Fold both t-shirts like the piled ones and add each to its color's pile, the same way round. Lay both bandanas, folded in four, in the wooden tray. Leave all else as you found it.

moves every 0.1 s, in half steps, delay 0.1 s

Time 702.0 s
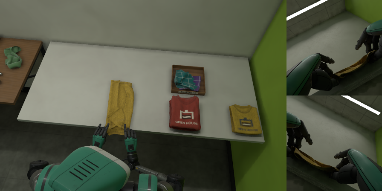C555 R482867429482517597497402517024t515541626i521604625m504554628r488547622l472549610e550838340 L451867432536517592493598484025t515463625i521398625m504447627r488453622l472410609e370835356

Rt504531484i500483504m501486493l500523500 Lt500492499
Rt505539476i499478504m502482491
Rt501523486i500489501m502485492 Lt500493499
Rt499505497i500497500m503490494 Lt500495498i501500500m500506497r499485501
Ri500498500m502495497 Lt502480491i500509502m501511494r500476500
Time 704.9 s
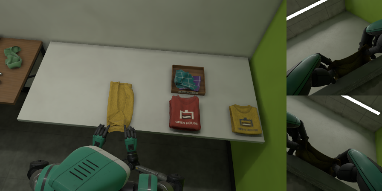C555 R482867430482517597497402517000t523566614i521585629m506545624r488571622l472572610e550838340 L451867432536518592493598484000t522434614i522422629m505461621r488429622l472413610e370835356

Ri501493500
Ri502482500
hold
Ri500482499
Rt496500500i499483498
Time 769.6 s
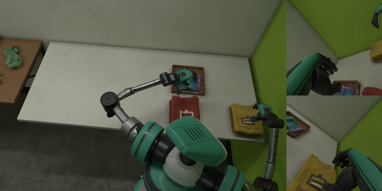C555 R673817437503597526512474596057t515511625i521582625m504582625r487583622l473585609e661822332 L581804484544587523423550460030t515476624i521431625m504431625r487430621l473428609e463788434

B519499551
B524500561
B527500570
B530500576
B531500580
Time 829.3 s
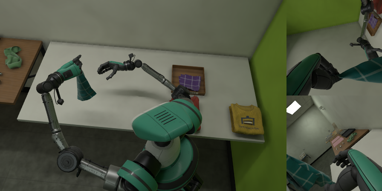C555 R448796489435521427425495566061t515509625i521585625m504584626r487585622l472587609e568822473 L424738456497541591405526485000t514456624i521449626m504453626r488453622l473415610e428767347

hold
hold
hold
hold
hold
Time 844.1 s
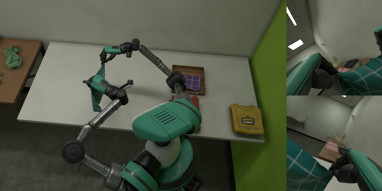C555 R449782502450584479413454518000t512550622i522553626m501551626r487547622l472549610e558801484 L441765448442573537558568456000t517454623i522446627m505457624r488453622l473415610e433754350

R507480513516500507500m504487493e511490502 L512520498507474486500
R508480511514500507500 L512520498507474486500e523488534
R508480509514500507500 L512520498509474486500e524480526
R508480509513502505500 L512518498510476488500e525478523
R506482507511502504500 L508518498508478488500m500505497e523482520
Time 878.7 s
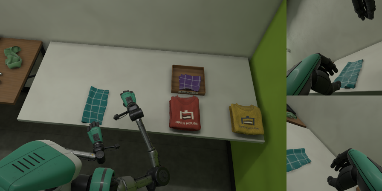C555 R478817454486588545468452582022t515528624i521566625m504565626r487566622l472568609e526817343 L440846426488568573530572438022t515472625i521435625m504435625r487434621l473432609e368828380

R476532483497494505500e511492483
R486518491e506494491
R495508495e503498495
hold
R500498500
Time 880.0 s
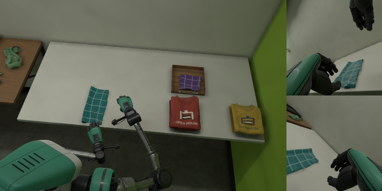C555 R474823451482588543466453582022t515528624i521566625m504565626r487566622l472568609e529815339 L440846426488568573530572438022t515472625i521435625m504435625r487434621l473432609e368828381

R490504490507504503500t500489500i500511500m500511500r500511500l500511500 L473494510498510502500t500511500i500489500m500489500r500488500l500489500e456514493
R480508482511508504500t500484500i500515500m500516500r500512500l501512500 L456492513499516504500t500516500i500484500m500484500r501488500l500486500e427514493
R471512478513512503500t500483500i500517500m500517500r500514500l500516500 L446488515499522506500t500517500i500483500m500483500r501486500l500483500e411508494
R466520474515512505500t500482500i500517500m500517500r500516500l500514499 L442490516500524508500t500518500i500483500m500483500r500483500l500485498e403496498
R464524475515510505500t500482500i500517500m500517500r500519500l500513496 L446492515502524508500t500518500i500483500m500483500r500482500l500487496
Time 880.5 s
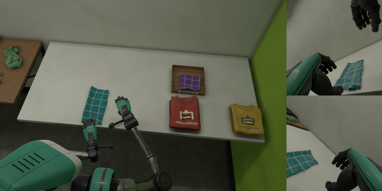C555 R470825448482585550471447580054t515512625i521582625m504582626r487580622l473584610e528819335 L433845428494568573521572434055t515488625i521418625m504418625r488420622l472415610e356830379

R464528475515508505500t500484500i500515500m500515500r500517499l500510496 L450494513501524506500t500515499i500485500m500485500r500483500l501492496
R462530473515508505500 L453496510501524506500
R461532471517508505500l499507497 L459496509503524505500l499493497
R457534472517506503500 L462498506503524505500
R457534472517504503500 L466500503505524503500
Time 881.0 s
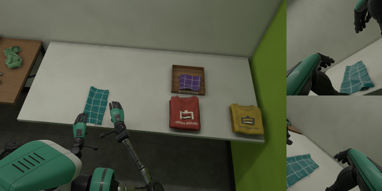C555 R461831441482576563480434573096t515491624i521603625m504602626r487602621l472599605e519833325 L421843431505568573502573432095t515508624i521398625m504398625r488398622l473403606e333825378

R455534473515500503500 L470502502507524503500
R455536471515500505500 L475508499509524502500e441468484
R455538471515500505500 L479512496511524502500
R453540471515500503500 L481516496512522500500
R453540471515500503500 L480518494512522498500
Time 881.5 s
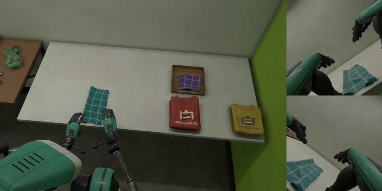C555 R449839434480565573484424563096t515491624i521602625m504602626r487602621l472601604e502846312 L414845431519563575486577438095t515508624i521398625m504398625r488397622l472399604e317817374

R453542471515500503500 L482524493512522498500
R456546474513500503500 L482528493514520497500
R463552479511500504500 L487534495512516498500
R473556487509500502500 L492540500508512498500
R486556509 L497542517
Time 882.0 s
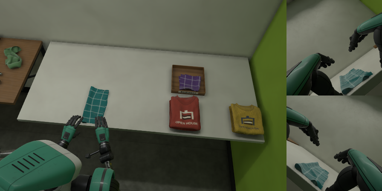C555 R438849428478555581486416553096t515491624i521602625m504602626r487602621l472601604e480851298 L410850430534554577478584450095t515508624i521398625m504398625r488397622l472399604e310815368

R497550533 L503542534e519510514
R504544548 L506540548e527510521
R507540552 L505540554e529510521
R504540548 L504542550
R503542542500500502500 L503546542
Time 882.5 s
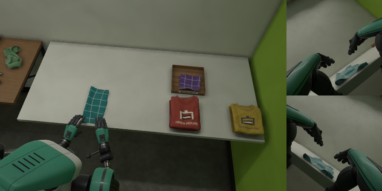C555 R437862436478553582486415551096t515491624i521602625m504602626r487602621l472601604e473853304 L411861439536553577477585452095t515508624i521398625m504398625r488397622l472399604e314818371

R502546528 L501548526
R503546514 L501546514
R500538502 L501538504500500500500
R500526498 L500528500
R500514498 L500514498
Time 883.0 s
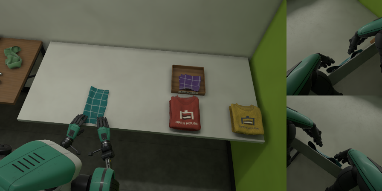C555 R438873442478553582486415551096t515491624i521602625m504602626r487602621l472601604e468854311 L411873445536553577477585452095t515508624i521398625m504398625r488397622l472399604e321823373

hold
R500500500
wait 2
R500500500 L500502500
R500504500 L500504500
R500508500 L500506500
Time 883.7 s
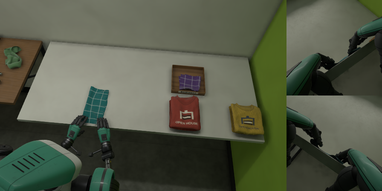C555 R437875442478553582486415551096t515491624i521602625m504602626r487602621l472601604e467854311 L411875445536553577477585452095t515508624i521398625m504398625r488397622l472399604e322824372

R500508500 L500508500
R500508500m501499499 L500510500
R500510500 L500508500
R500510500 L500506500
Ri500497501m500496501 L500504500
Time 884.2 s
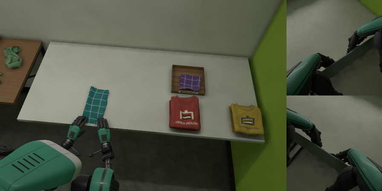C555 R438876442478552582486415550096t515491624i521604625m504605625r487602621l472601604e467854311 L411877445536553577477585452095t515508624i521398625m504398625r488397622l472399604e323824372

hold
Ri500496501m500494501
Ri500495501
Rm500493501
R500508500i499494502m500493501
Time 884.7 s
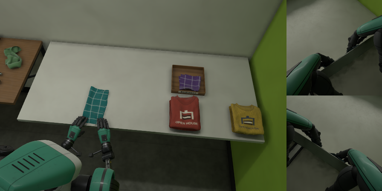C555 R438876442478552583487414550096t515491624i521605624m504605624r487603621l472601604e466854312 L411877445536553577477585452096t515508624i521398625m504397625r488397622l472399604e323825372

Rm500492501
Ri499493502 L500500502
Rm500491502 L502500502
Ri500493502 Li499500500
Ri500493502m501491501
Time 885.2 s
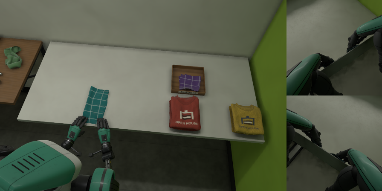C555 R437876442478551583487414550096t515491624i521604625m504605625r487603621l472601604e466854312 L411877445536553577477585452096t515508624i521398625m504397625r488397622l472399604e323825372

Ri500493502m501491501 L500500502
Ri500492502m501490501
R500508498m500490501 L500500500i501500500
R499506494 L499502496
R500506490m500490501 L498502490e498496500
R499506484 L498502482e496496499
R498508480 L498500480
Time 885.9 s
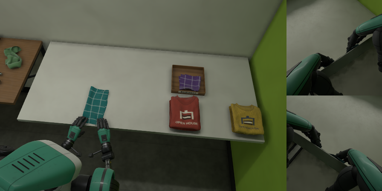C555 R437876442478552583487414550096t515491624i521602625m504602625r487603621l472601604e467854311 L411877444536553577477585452096t515508624i521397625m504397625r488397622l472399604e323825372

R498508480 L497502478
R498508480 L498502480
R498510480 L500502480
R497510478i499495501 L498502480i500501500
R499510478i499496501m500493500 L498500480
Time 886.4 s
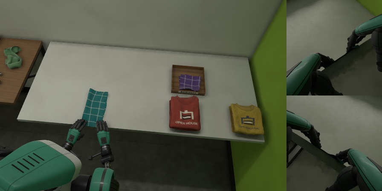C555 R437875437478552583487414550095t515491624i521601626m504601626r487603621l472601604e466853306 L411877439536553577477585452096t515508624i521397625m504397625r488397622l472399604e321825371

R500510480 L498500480
R498510482 L498502482
R499508484 L499504486
R500508488 L498502490i499500499
R500508492i500495501m501493501 L499502494i499500499
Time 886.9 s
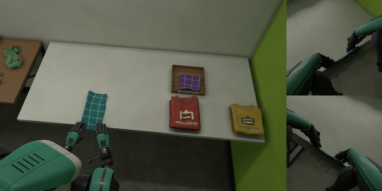C555 R437876432478552583487414550096t515491624i520602625m504602625r487603621l472601604e466852302 L411877434536553577477585452095t515508624i521398625m504397625r488397622l472399604e320825369

Li500500499
Ri500496501 Li500499499
Li500498498
Li500497498
Li500496498
Ri500495501 Li500495497
Ri500494501m500492501 Li500495497
R500504498t500506500i500497501m500498500r500493500l500496502 L500496502t500493500i500503499m500506500r500505500l500504502
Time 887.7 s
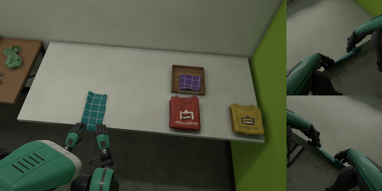C555 R437876431478552583487414550096t515491624i521602625m504602625r487603621l472601604e466852301 L410878433536553577477585452096t515508624i521397625m504397625r488397622l472399604e319825368

R500496498t500512500i500499500m500499500r500487500l500491504 L500488502t500487500i500510500m500512500r500510500l500509504
R500486500t500512500r500487500l501490504 L500476502502500500500t500487500i500512500m500513500r500511500l500509504
R500472502502500500500t500511500r500500501l501491503 L500466502504500497500t500493500i500513500m500512500r500511500l500508503
R498468502511500502500t500504500i500495500m500496500r500500501l500501500 L501462506511500494500t500494500i500507500m500505500r500504500l501507502
R498470502522498506500t500507500i500491501m500493500r500499500l500503499 L502468508520502490500i500506500m500505500r500504500e508498509
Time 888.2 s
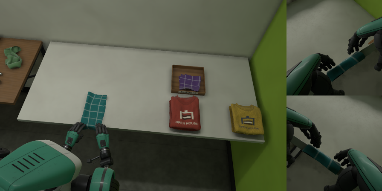C555 R437872432478551583486414550080t515506624i521600625m504601625r487594622l473590609e467852300 L410872433537551578478586454068t515494624i521411625m504412625r488411622l472410609e318824368

R497482505528498508500t501507500i500491501m500493500r501500500l500502500 L504478507526504488500t500494500i500502500m500501500r500506500l500504500
R497488505533496510500t500502500i500498500m500497500r500497500l500494501 L503488505530504486500t501488500i500506501m500503500r500507500l500504500
R497494505530498508500i500495499m500494500r500495500l500495501e494506528 L505496505528502486500t500498500i500502500m500501500r500501500l500499500
R497496505526498509500i500493499r500496500l500497500 L505500503526502486500t500504500m500502500
R499500504522498506500i500496500m500495500r500495500l499501499e510506531 L505500503520502490500i500498500
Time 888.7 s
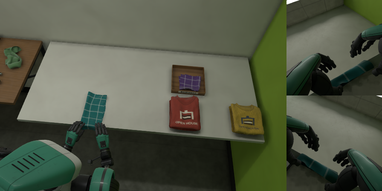C555 R436867433473528592492404527065t515510624i521589625m504592625r488589622l473585610e463853304 L412867435543528586487596475054t515486624i521417625m504415625r488417622l473414610e322826370

R499500504517498505500t500499500i500497500m500495500l499502499 L502500502515502493500
R498502502511500502500m500495500e512502518 L500500502509500496500t500501500
Rt501512499i500493500m500498500
Rt500499500i500499500m500498500l499506498
Rt500497500l499504499
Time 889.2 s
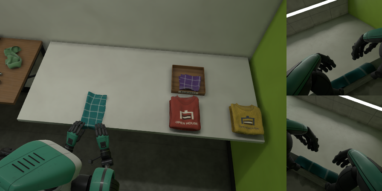C555 R435867434472517594495401516054t515515624i521582625m504586625r488585622l473583611e465854309 L412867436545517588492599485060t515491624i521415625m504416625r488415622l473413610e327829370

hold
Rt500498500l499503499
hold
hold
Rt500505500i500495500m500495500r500495500l499502499 Lt500494500i500505500m500505500r500505500l500504500
Rt500511500i500489500m500489500r500490500l499496499 Lt500489500i500510500m500511500r500510500l500509500
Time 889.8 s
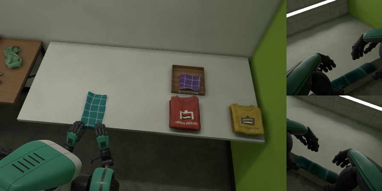C555 R435867434472517594495402517060t515510624i521584625m504584625r488585622l473584611e465854309 L412867436545517588492598485060t515491624i521416625m504416625r488415622l473413610e327829370

Rt500512500i500488500m500488500r500488500l499495498 Lt500488500i500512500m500512500r500512500l500510499
Rt500508499i500496500m500498500r500494500l500493498 Li500504500m500502500r500505500l500505499
Rt500499500i500499500m500499500l500504499 Lt500501500i500501500m500501500r500501500l500499500
Rt500501500i500499500m499498500r500498500l500501500 Lt500499500i500502500m500502500r500502500l500502500
Rt501512498i500492499m500495499r500494500l500494500 Lt501488497i500509498m500505499r500506500l500507500
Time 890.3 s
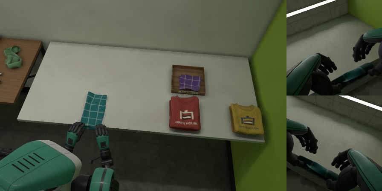C555 R435867434472517594495402517039t515520624i521573625m504575625r488574622l473580609e465854309 L412867436545517588492598485039t515480624i521426626m504425625r488426622l473422609e327829370

Rt500501500i500499500m500499500r500498500l500499500 Lt500499500i500502500m500501500r500502500l500501500
Rt500505499i500497500m500498500r500497500l500496500 Lt500495500i500503500m500502500r500503500l500503500
Rt499495501i500503501m500500501r500502500 Lt499505502i500497501m500500501r500498500l500499500
hold
Ri500502500 Lt500503500
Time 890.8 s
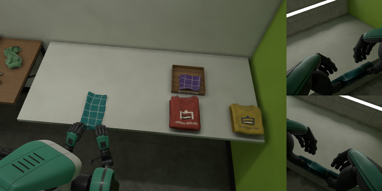C555 R435867434472517594495402517031t515524624i521570626m504571625r488571622l472574609e465854309 L412867436545517588492598485031t515476625i521430625m504429625r488429622l473427609e327829370

hold
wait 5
Rt500505500i500495500m500494500r500494500l500495500 Lt500495500i500506500m500506500r500506500l500505500
hold
Rt500505500i500495500m500494499r500494500l500495500 Lt500495500i500506500m500506500r500506500l500505500
Rt500504500i500495500m500494500r500494500l500495500 Lt500496500i500506500m500506500r500506500l500505500
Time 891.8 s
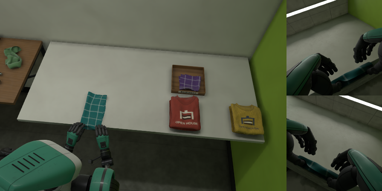C555 R435867434472517594495402517027t515526624i521568625m504567626r488568622l472570609e465854309 L412867436545517588492598485026t515474624i521433626m504433626r488433622l472430609e327829370

Rt500504500i500495500m500495500r500494500l500495500 Lt500496500i500506500m500506500r500506500l500505500
Rt500504500i500495500m500495500r500494500l500495500 Lt500496500i500506499m500506499r500506500l500505500
Rt500504500i500495500m500494500r500494500l500495500 Lt500496500i500506499m500506499r500506500l500505500
Rt500504500i500495500m500495500r500494500l500495500 Lt500496500i500505500m500506500r500506500l500505500
Rt500504500i500494500m500494500r500494499l500495500 Lt500496500r500506499l500505500
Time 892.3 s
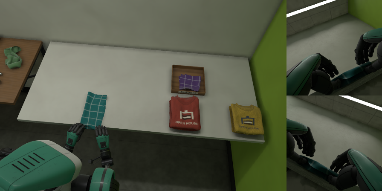C555 R435867434472517594495402517013t515532624i521560626m504559626r488559622l472562609e465854309 L412867436545517588492598485011t515468624i521442625m504442625r488441622l472438609e327829370

Rt500505500i500494500m500494500r500494499l500494500 Lt500496500i500504500m500505500r500506499l500505500
Rt500505500i500494500m500494499r500494500l500494500 Lt500496500i500505500m500506500r500505500l500505500
Rt500505500i500494499m500493499r500495500l500494500 Lt500495500i500505500m500506500r500504500l500505500
Rt500505500i500494499m500492499r500501500l500494500 Lt500495500i500505499m500505500r500504500l500506500
Rt500506500i500494499m500497499 Lt500493499i500506498l501505500
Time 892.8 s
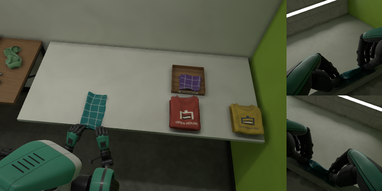C555 R435866433472517594495401516000t515537625i521552626m504554627r487551622l472553609e465854309 L412867436545517588492598485000t515464625i521448626m504450626r488450622l472446609e327829370

Rt500508499 Lt500495499i500503499
Rt500510497i499494498m501493497r500499499 Lt501482493i499510496m501507496
Rt502525489i498487494m501487494r501497499 Lt503468485i498518492m501511493l500501500
Rt505538479i497479490m501484492r501496498 Lt505458476i497525488m502514492
Rt506542476i497476488m501483491r501496498 Li497525488
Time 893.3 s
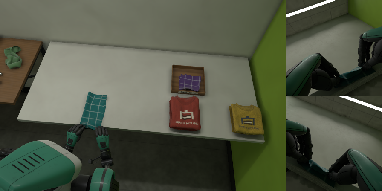C555 R435866433472517594495401516000t515539625i522551626m504553627r488551621l472549609e465854309 L412867436545517588492598485000t515462625i521448626m503451626r488453622l473451609e327829370

Lt506461478m504513493
Lt507464479
R503506504498500500500 Lm503514492
Rt505536480i497476489m500486493r500499499
Rt505531484i498479491m500487494r500499500
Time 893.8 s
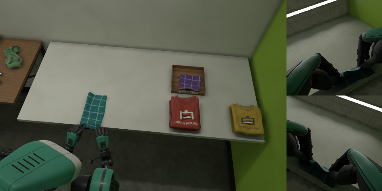C555 R435866433472517594495401516000t514542624i521552626m505551627r488549620l472549609e465854309 L412867436545517588492599485000t512456623i522450626m502450627r488453622l472451609e327829370

Rm500488494
Rm501488494 Lt507465479i496523488m501515491
Rt505533483m502488494
Rt505534482i498478490m501487493r500499500
Rt505535481 L496502503500500500500
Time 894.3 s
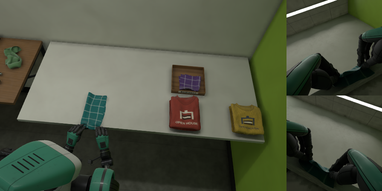C555 R435866433471517594495401516000t515541625i521552626m507550627r488548620l472549609e465854309 L412867436545517588492599485000t513455623i522451625m503450627r488453622l472451609e327829370

Rt504536480i497477489 Li496523488
Rt504534482i497478490r500499500
Rt503529486i497481492m499489494
R505504503t503526488i498484493m499490495r500502500l500501500 Lt507468482i497521489m502513492r499499500l499499500
Rt501508496i499500499m498504499r499514503l497512503 L498500500t504488495i499502499m501498498r498486503l496489503
R504502501t499480501i499523502m498526501r499532503l497531502e510500500 Lt503520503i501477503m500471502r498469502l499476503
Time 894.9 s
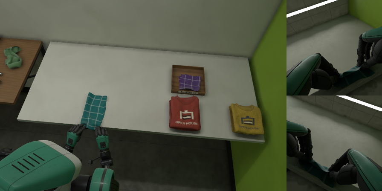C555 R435866433471517594495401516000t516541625i523551626m506550627r488547620l472549609e465854309 L412867436545517588492599485000t512455623i522451625m503450627r488453622l472451609e327829371

Rt499464500i498532500m499534500r499539501l500536499e514500499 L498498498t503537503i500463501m500465499r500464500l502468500
R502498498t500463500i499532498m499527499r500527499l504524497 L499496494t503545501i499462499m501472498r501477498l502473498
R499496494t500479499i499519498m500515498r500513498l503513497e511500496 L498496492t500527499i499479497m501486497r502489498l501486498
R498496492m500508499l502506498e515500495 L499496494t499510498i499493498m501494498r501493499l501490497
R499496494e516500497 L501496496i500500499
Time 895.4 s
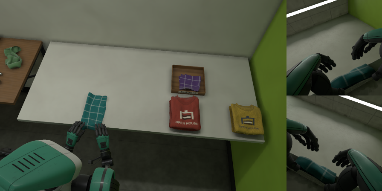C555 R435866433472517594495402517065t515506625i522587626m504585626r487588622l472588610e467854309 L412866435545517588492598485068t516495625i521411626m504413626r487415622l471414610e326829370

R499496496e512500498 L501496496t500499500m500499500
Re512500500
hold
R500498498 L500500498
hold
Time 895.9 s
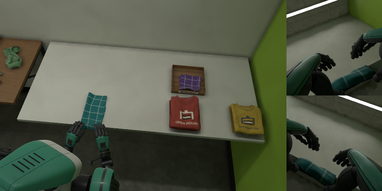C555 R435866432472517594495402517071t515504625i521589626m504589625r487589621l473592608e470854308 L412866434545517588492598485070t515496624i521411625m504411625r487410622l473410609e326829370

hold
hold
R500504498 L500502498
R500506498502500502500e509500506 L500506498502500498500
R499510496506500501500e513500512 L501510494505500497500
R499512494508500500500e509500512 L501512494507500496500
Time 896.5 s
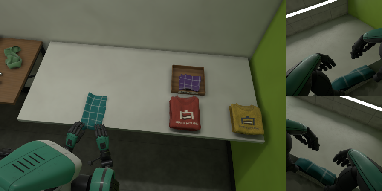C555 R435866431472517594495401516071t515504625i521589626m504589625r487589621l473592608e471854308 L412866434545517588492599485070t515495624i521411625m504411625r487410622l473410609e326829370

R498514492507500503500 L501514494505500497500
R499512494505500503500 L501512494505500497500
R499508496504500501500 L501510494
R500506498e508500509 L499506496
R500502498 L500502498502500500500
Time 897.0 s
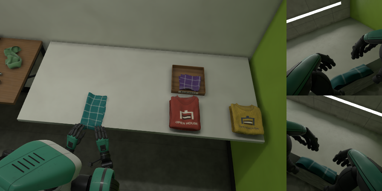C555 R435869430471511595497401511071t515504625i521589626m504589625r487589621l473592608e472854311 L412869432546511588495599490070t515495624i521411625m504411625r487410622l473410609e330832369

L500500500
hold
hold
R501500504 L501500504
R502500508 L502502508
R500498512 L500504512
